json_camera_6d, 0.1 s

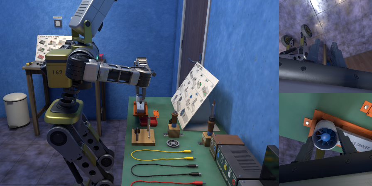R 6 18 1454, -2 94 33, 55 29 -78, 57. L -495 -150 1753, -2 94 33, 58 -26 77, 27. Base. Camera 570, 2 -94 -33
{"right": {"position": [0.006, 0.018, 1.454], "rotation": [0.832, -0.167, 0.528, 0.554, 0.290, -0.781], "gripper": 0.057}, "left": {"position": [-0.495, -0.150, 1.753], "rotation": [-0.817, -0.207, 0.539, 0.577, -0.262, 0.774], "gripper": 0.027}, "base": [0.000, 0.000, 0.000]}

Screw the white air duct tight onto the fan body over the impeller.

{"right": {"position": [0.006, 0.018, 1.454], "rotation": [0.991, -0.022, 0.129, 0.129, 0.333, -0.934], "gripper": 0.051}, "left": {"position": [-0.495, -0.150, 1.753], "rotation": [-0.817, -0.207, 0.538, 0.577, -0.262, 0.774], "gripper": 0.027}, "base": [0.000, 0.000, 0.000]}
